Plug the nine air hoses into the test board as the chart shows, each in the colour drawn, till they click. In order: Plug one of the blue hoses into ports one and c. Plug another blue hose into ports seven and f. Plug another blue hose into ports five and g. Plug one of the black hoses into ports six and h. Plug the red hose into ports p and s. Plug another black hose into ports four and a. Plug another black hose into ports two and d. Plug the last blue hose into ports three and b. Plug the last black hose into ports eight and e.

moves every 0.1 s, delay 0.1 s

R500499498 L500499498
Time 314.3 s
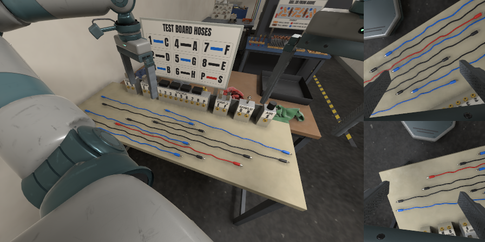C547 R564552301500600500428500569128e625523256 L464574358500600500428500569128e383513333 E544546

R500498498 L500497498
R500493498e499495501 L500493498e501494501
R500486498e500488501 L500486499e501487501
R500479498e500480501 L500479498e501480502
R500473498e499475501 L500472498e501475502
R500468498e498471501 L500467498e501471500
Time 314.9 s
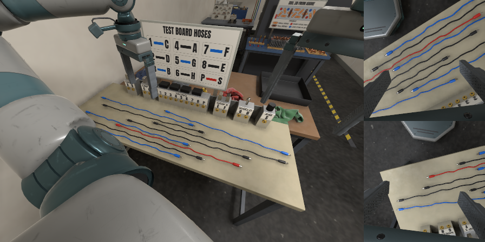C547 R564551301500600500428500569128e625522256 L464573358500600500428500569128e383512332 E544546

R500469498e498472501 L500468498e501472500
R500471498e499474501 L500471498e501474501
R500474498e500476501 L500473498e501475502
R500473498e500475501 L500473499e501475502
R500473498e500475501 L500473499e501474501
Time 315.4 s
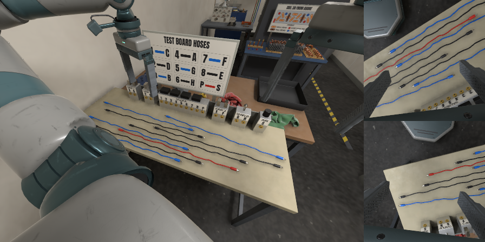C547 R564550301500600500428500569128e624521256 L464572358500600500428500569128e383512332 E544546

R500475498e500476501 L500475498e501475501
R500475498e500476501 L499475498e501476501
R500475498e500476501 L499475498e501476502
R500473498e499475501 L500473499e501475502
R500474498e500476501 L500474498e501475502
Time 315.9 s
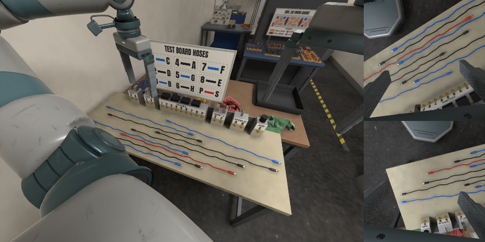C547 R564550301500600500428500569128e624521256 L464572358500600500428500569128e383512332 E544546

R500474498e500476501 L500473498e501475502
R500474498e500475501 L500473498e501474502
R500474498e500475501 L500474498e501474502
R500478498e501478501 L500478498e501477503
R500484498e501484501 L500484498e500483503
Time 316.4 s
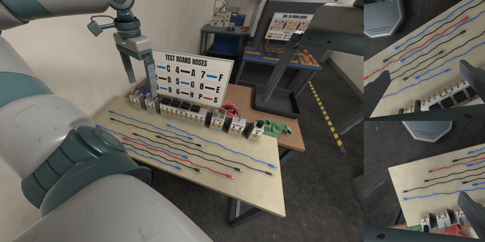C547 R564551301500600500428500569128e625522256 L464572358500600500428500569128e383512332 E544546

L500491498
hold
hold
hold
hold
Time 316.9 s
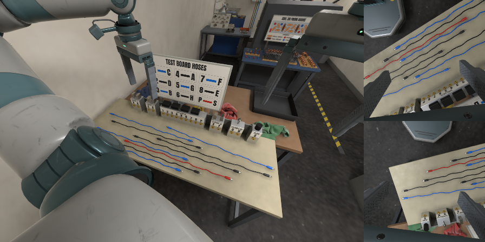C547 R564552301500600499428500569128e625523256 L464574358500600500428500569128e383513332 E544546

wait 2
L500501500500499500500
L500506502500498499500
L500512505499497499500e499516509
L501518508499495498500e499524512
L501524511499494498500e501531516
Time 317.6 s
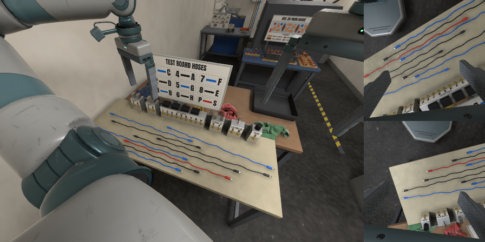C547 R564552301500600500428500569128e625523256 L464576359501600499426501568128e382515333 E544546

L503531513498493498500e501536518
L506536513498492498500e502542520
L509543513498492498500e506546522
L513547513498492499500e508552524
L517552512498492499500e514555526
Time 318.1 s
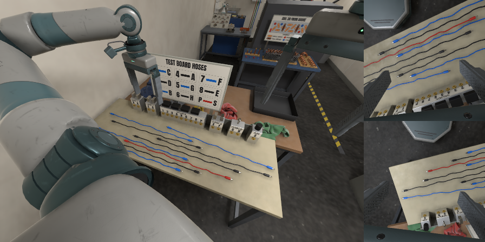C547 R564552301500600500428500569128e625523256 L466590365504600496420506559128e383530340 E544546

L522555510498492500500
L528556507498493500500
L533557503498494501500e529559528
L537556500499495501500e534555526
L540554498500496502500e539551525
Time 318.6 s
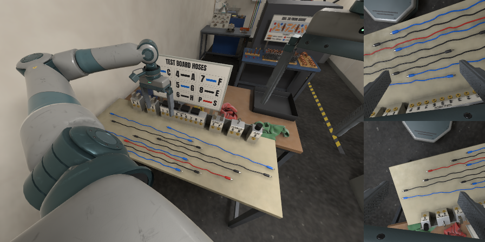C547 R564552301500600500428500569128e625523256 L476615370505600492413508549128e391555352 E544546

L543551495e540548522
L544547492502499502500e542545520
L544542491503500501500e545538518
L543537489504500502500e543534516
L540532489504501501500e542528513
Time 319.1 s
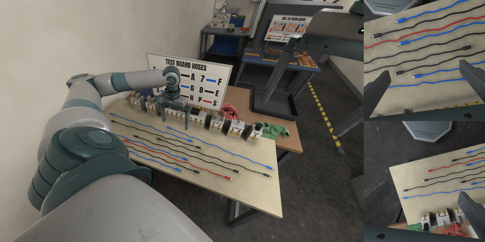C547 R564552301500600500428500569128e625523256 L494637369502600493411505546128e408575361 E544546

L537527488504501501500e539524511
L532521489504501501500e535519509
L527517490504501500500e530515507
L522512492503501500500e524512505
L515508494502501500500e517508503
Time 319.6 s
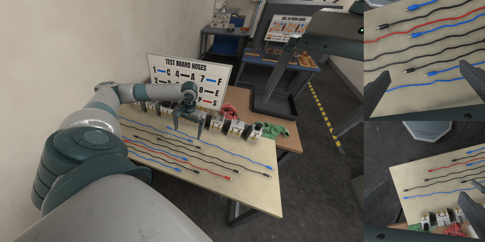C547 R564552301500600500428500569128e624522256 L509649365500600498412501547128e424585366 E544546

L509504496
L504501497
hold
hold
hold
hold
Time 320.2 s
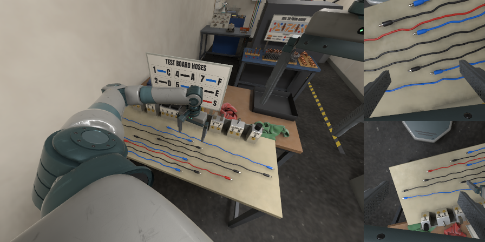C547 R564552301500600500428500569128e624522256 L514652363500600500412500548128e429587367 E544546

hold
L500498497
L500497497
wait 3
B500501501
B502505508
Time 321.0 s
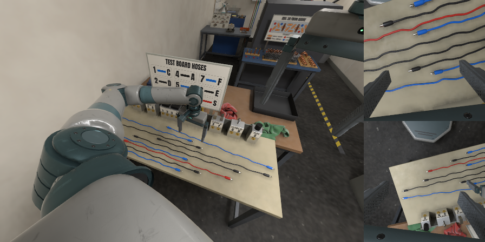C547 R564552301500600500428500569128e624523256 L514652363500600500412500548128e429587367 E544546

B505513521
B509522536
B511530549
B513537559
B515543567
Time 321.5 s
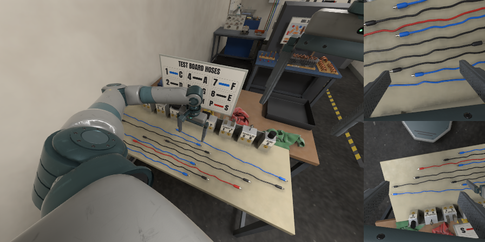C546 R563552301499600500428499569128e623523258 L513651364499600500412499548128e428588369 E544546

B516546573
B515546575
B515545574
B514543570
B513539563
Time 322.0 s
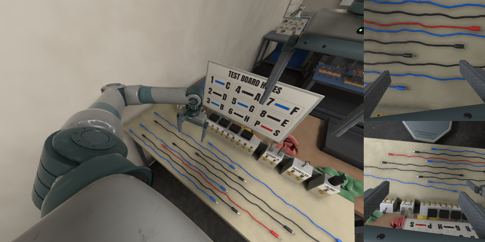C547 R563552301500600499428500569128e624522255 L513652362500600499412500548128e428587366 E544546

B512533554
B510526542
B507517528
B503508513
hold
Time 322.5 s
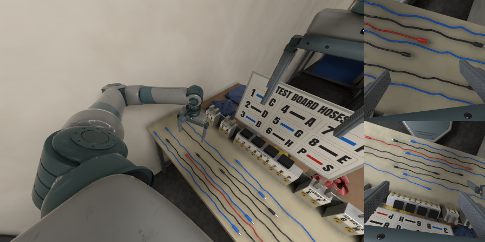C547 R564552300500600499428501569128e626522254 L514652362500600499412501548128e430587365 E544546

hold
hold
hold
hold
hold
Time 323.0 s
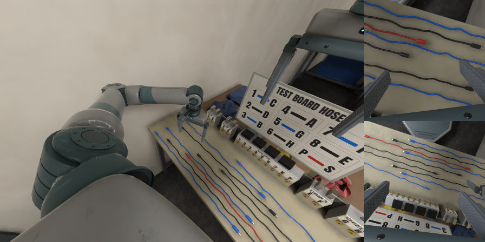C547 R563552301500600500428500569128e624523257 L513651363500600500412500548128e428587368 E544546

hold
hold
R501499496 L501498497
E487503
E460508
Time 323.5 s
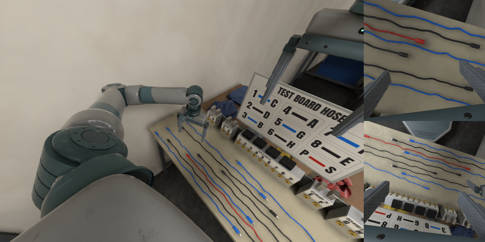C547 R564552301500600500428500569128e624523256 L514652363500600500412500548128e429587367 E544546

E426515
E394521
E374525
E370526
E382524
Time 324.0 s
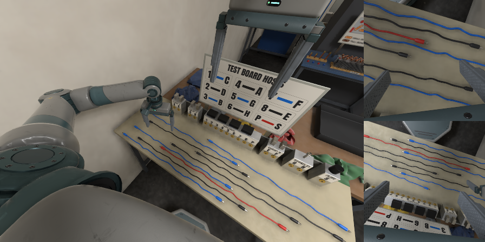C551 R531550320500600500407500537128e604521302 L461650359500600500401500511128e381586330 E522551

E409518
L500499499 E445511
hold
hold
hold
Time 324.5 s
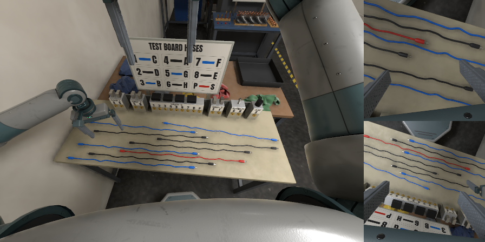C556 R487548325500600500400500492128e561519341 L408648329500600500406500467128e349584269 E496556

hold
hold
hold
R503505500500502500460e504501500 L499500501500498500460
R504512502500505500460e510500500 L495502503500497500460
R508526505500511500460e521498499 L488504508500493500460
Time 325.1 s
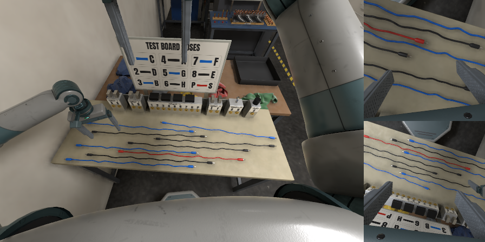C557 R487549325500600500400500492102e561519341 L407648329500600500406500465101e348583267 E495556

R511539508500516500472e530494497 L482507512500490500472
R515554511500522500500e536495496 L475510517500486500500
R517563513500525501500e534508499 L470512520500483501500
R518569515500528501500 L467513522501481501500
R519571515500529501500 L466514523501481501500
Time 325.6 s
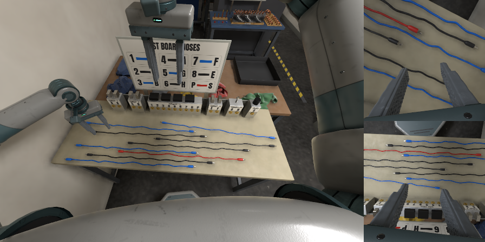C556 R492570330501600500402501521060e572517340 L396652335500600499415500448059e348584266 E495556

R519572515500529500500 L466514524501481500500
R519571515501529500500 L466514524500481500500
R519571515501528500500 L466513523501481501500
R518571515501528501500 L466513522501481501500
R518572515500529501500 L467513523501481501500
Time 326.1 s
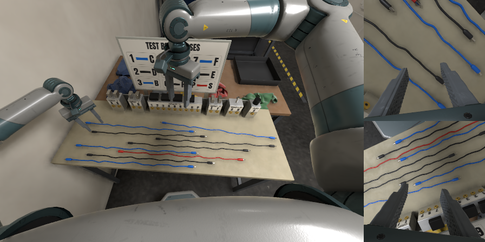C557 R499602337501600500421501561060e583535342 L381659346500600499433500425059e349585267 E495556

R518572515501529501500e518553497 L467514523501481501500e507505509
R519572515501529500500 L466514523500481501500
R519571515501529500500 L466513523500482501500
R519571515501529500500 L466513524501482501500
R518571515501529500500 L466513523501481501500
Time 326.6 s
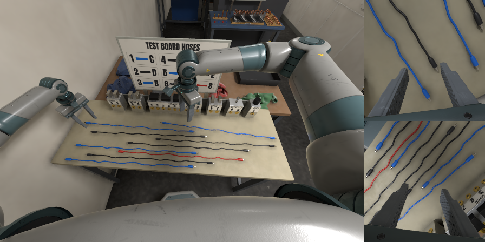C557 R507634344500600500455501589060e590557341 L366666356501600499457499410059e352588272 E495556

R518571515501528501500 L466513523501481501500
R518570515501528501500 L467513523501481501500
R516564514501525501500 L470512521501483501500
R514555512501522500500 L475509518501486501500
R511539509501516500500e500522493 L482506512501490501500
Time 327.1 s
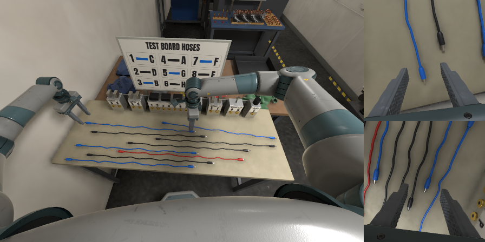C557 R514665351500600500495500600060e595577336 L351672367501600499484500401059e359590282 E495556

R508525505501511500500e500512496 L488503507500493501500
R504512503 L494501503
hold
hold
hold
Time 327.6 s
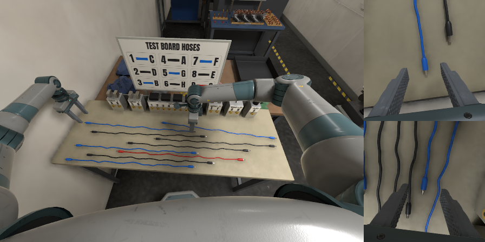C557 R516674353501600500508500600060e596583334 L346674369501600499492499400059e363590287 E495556

hold
hold
R501498498
hold
R501498498
hold
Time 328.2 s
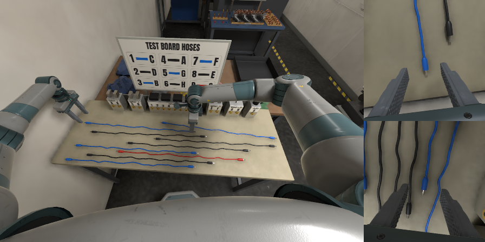C557 R516674353500600500508500600060e596583334 L346674370500600499492499400059e363590287 E495556

hold
R502503499500501500463 L501502499501500501463
R503508499 L501507498501501501500
R503518499 L501517498
R502526499500501501500 L501525498500501500500
R502531499 L501530499
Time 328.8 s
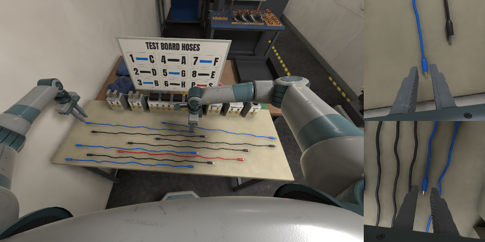C557 R517678353501600500509500600023e596584334 L346678369500600500491500400022e363592287 E495556

R502532500 L500530499
R501525499 L501524499
R500517499 L501516498
R500508499 L501508498
L501502498
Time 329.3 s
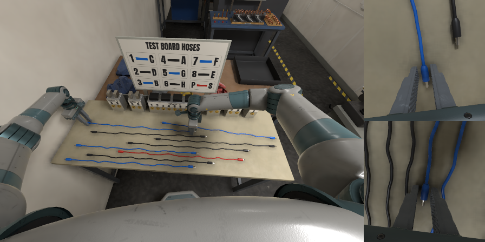C557 R517689353500600500509500600023e594591331 L346689369500600500491500400022e369596290 E495556

hold
L502498499
R501499499500500500477 L502498499500500500477
hold
R501499499
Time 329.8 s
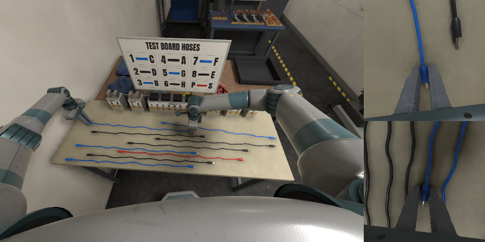C557 R517690353500600500509500600012e593592331 L346690369500600500491500400012e369597291 E495556

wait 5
L501498498
hold
hold
R501493499 L501491498
R500484499 L502483498
R497469499501497500500 L506468498501503500500
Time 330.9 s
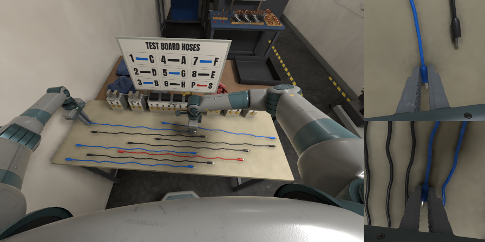C557 R517689353500600500509500600012e594591331 L346689369500600500491500400012e369597290 E495556

R491455499501493500500 L511454496501507499500e479483487
R481442499501487501500 L522441494501513499500e475478483
R473435499502481502500 L531434492501518498500e476476484
R466434499502476503500 L540433490501523497500e479476486
R461438499503473503500 L544437489501526496500e484479490
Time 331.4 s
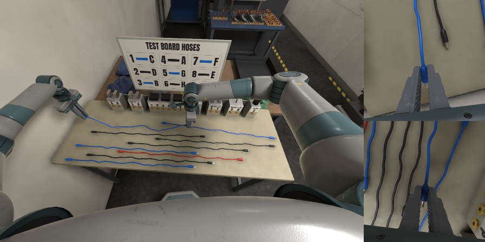C557 R510667353498600502492497600012e593581335 L354667368500600502475502403012e359590282 E495556

R458451499503470503500 L548450489501529496500
R455466499504469503500 L551466488501531497500
R454482499504468503500 L553481488501532497500
R453492499504468504500 L553491488502532497500
R453497498504468504500 L553497488502532496500
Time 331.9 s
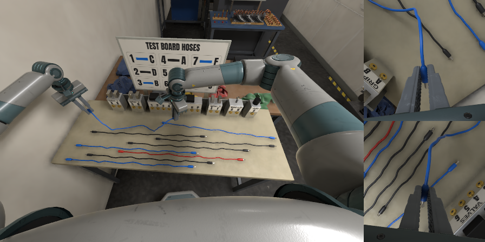C557 R490650353492600505449492586012e581570342 L375651363505600503435505424012e353584277 E495556

R453499498504468504500 L553499487502532496500
R453499498504468504500 L553499487502532496500
R454499498504467504500 L553499487502531497500
R454501501505467504500 L553500490502531497500
R455504506505468504500 L553504495502531497500
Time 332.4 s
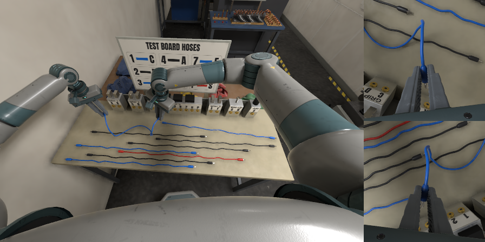C557 R469650353484599504415484550012e565570343 L397650358511599503408511463012e355586278 E495556

R457515518504470504500 L551514508502530497500
R462527531503472504500 L548527522501527497500e533516535
R473540543503478503500 L538540537501521498500
R484547550503486503500 L527547545501514499500
R495548548 L516548545
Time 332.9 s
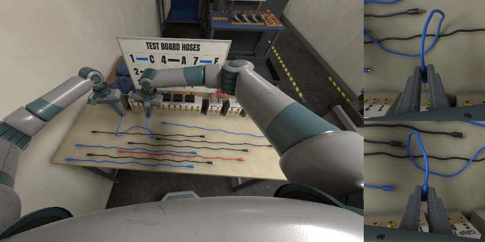C557 R452661364478598500403478511012e549575342 L417661366516599498401516503012e366592289 E495556

R501544541502498501500 L508543539
R503533528 L503532528
R503522517 L500522517
R503511508 L499511507
L500504502
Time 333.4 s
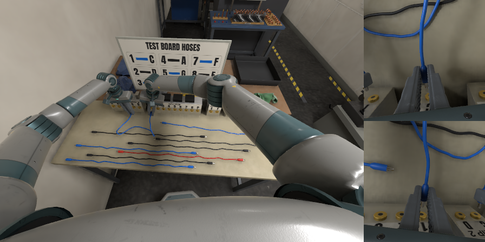C557 R451677379477597501403477507012e537585336 L420677380516599498402516507012e381598300 E495556

hold
hold
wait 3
L500499499
hold
hold
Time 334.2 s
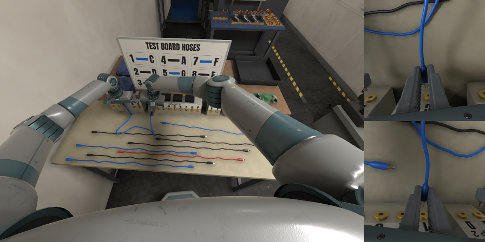C557 R452678379477597501403477507012e537586336 L420678380516599499401516506012e382599301 E495556

hold
R499499501 L500499502
R498500504 L500499504
R498500507 L500499507
R501499509 L501499509
R502498510 L502499510
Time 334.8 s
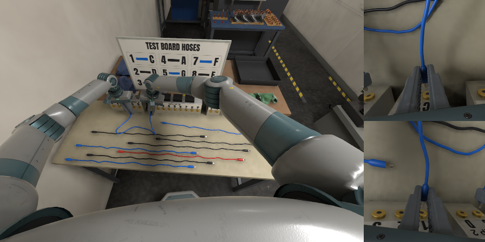C557 R451678381477597501403477507012e534586335 L419678382516599499401516506012e383599302 E495556

R502498511501500500500 L503499511
R502498511 L502499511
R502499511 L502498511
R502498512 L502499512
R502498512 L502499512
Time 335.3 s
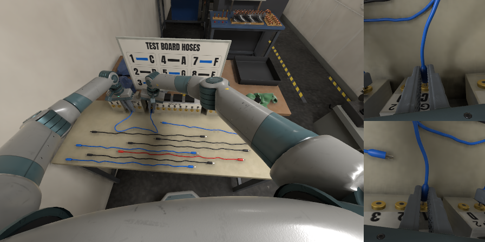C557 R451678386477597501403477507012e530586334 L419678387516599498401516506012e387598306 E495556

hold
L501499508
hold
hold
R501498501 L501499502
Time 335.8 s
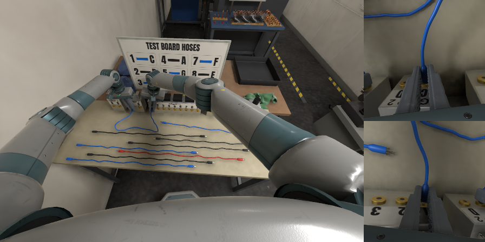C556 R451678389478597500403478507012e526586334 L419678389516599497401516506012e390597310 E495556

R501498499501500500515 L501499499502500500515
R501498498501500500514 L501499499502500500514
hold
hold
R502496496 L501496496
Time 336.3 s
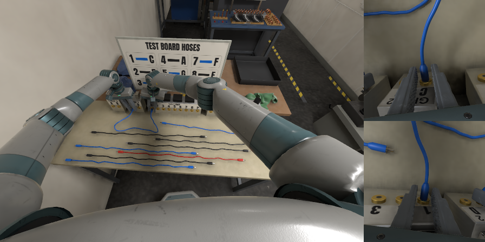C557 R451678387478598501403478507026e528586333 L420678388516599499401516507026e389597306 E495556

R503492495 L500492495
R505486493 L498486494
R509477487500502500500 L493476489500498500500
R515470479499506500500 L487470482500494501500e474489488
R526475469498514499500 L476475473499486501500
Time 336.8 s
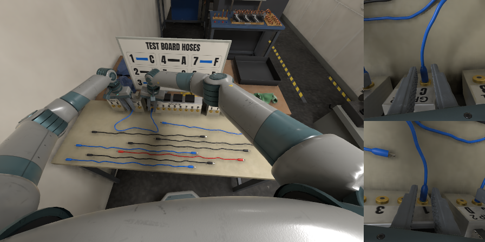C557 R453673384478598502403478508026e534583335 L418673386516599499401516505026e385597305 E495556

R536485461497522498534 L465485466498478502534
R543495455496528497500 L456495462497472502500
R546499453495530497500 L453498462497470502500
R547500453495531497500 L452500461497469502500
R548500453495532497500 L452499461498468502500
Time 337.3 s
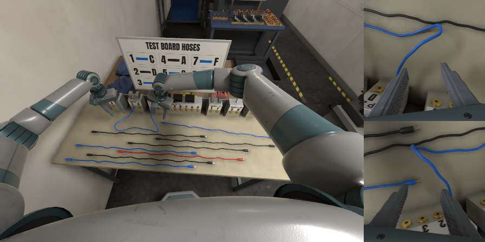C557 R468668368483598505411482542060e557578341 L401668372512599502405512470060e368594291 E495556

R547500452495532497500 L452499460498468503500
R547500452495532497500 L452498460497468503500e471490461
R547500451495532496500 L451499460497469503500e474488464
R548500452495532496500 L451499460497469502500
R548501452495532496500 L452499460498469502500
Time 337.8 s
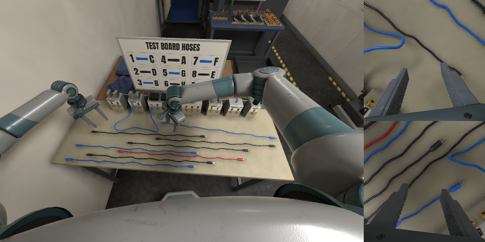C557 R488668348490599506441489580060e576580340 L379668355507600503430507429060e354591272 E495556

R548502452495532496500 L452500459498468502500
R547505451495532496500 L452503460497468503500
R546508452495532496500e532517484 L452507460497469503500
R542512456496529497500e528516484 L457510464497472503500
R536513463496525497500e525516484 L463512469498476502500
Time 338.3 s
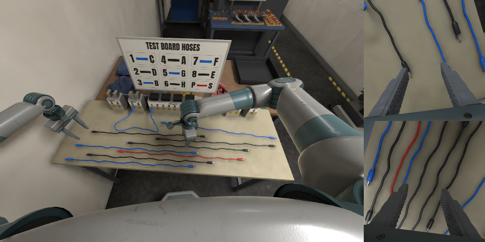C556 R508670328497600503484497599060e592586334 L358670338502600501472502404060e344585256 E495556

R527511472497518498500 L473510477499482502500
R518507481498512498500 L482506485499488501500
R510503490 L491503492
L497500496
hold
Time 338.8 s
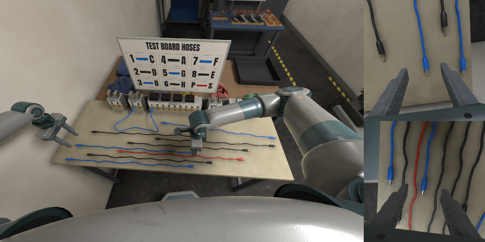C556 R518674318500600500507500600060e600592329 L348674330500600500493500400060e342582249 E495556

L501498499500500501500
hold
hold
R502505500500500500461 L501504498500500500463
R503512500 L500511498
